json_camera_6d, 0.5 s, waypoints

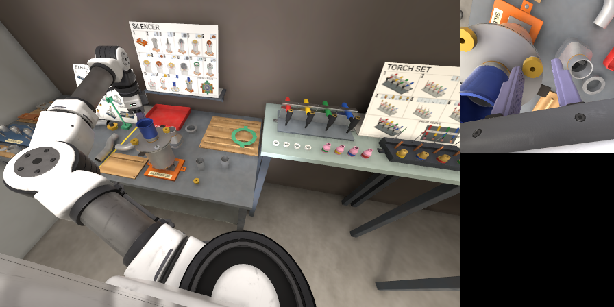R -341 -125 625, -1 67 75, -45 -67 59, 35. Base. Head 11 49. Camera 609, 0 -66 -75
{"arm": {"position": [-0.341, -0.125, 0.625], "rotation": [-0.894, 0.330, -0.303, -0.448, -0.669, 0.593], "gripper": 0.035}, "base": [0.000, 0.000, 0.000], "head": [0.199, 0.848]}

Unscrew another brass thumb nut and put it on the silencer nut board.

{"arm": {"position": [-0.337, -0.117, 0.629], "rotation": [-0.826, -0.423, 0.372, 0.563, -0.613, 0.554], "gripper": 0.035}, "base": [0.000, 0.000, 0.000], "head": [0.198, 0.848]}
